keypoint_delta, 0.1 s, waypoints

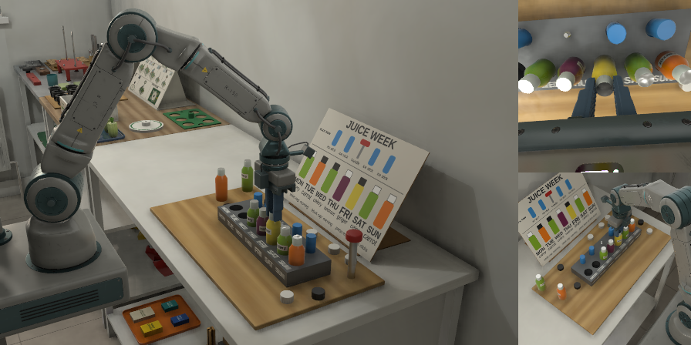R 39 608 1208, 1 100 0, 49 0 -87, 21. Base. Camera 1576, 0 38 92, 100 -1 0

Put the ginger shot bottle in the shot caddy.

R501517501510499479490499516 B500500500
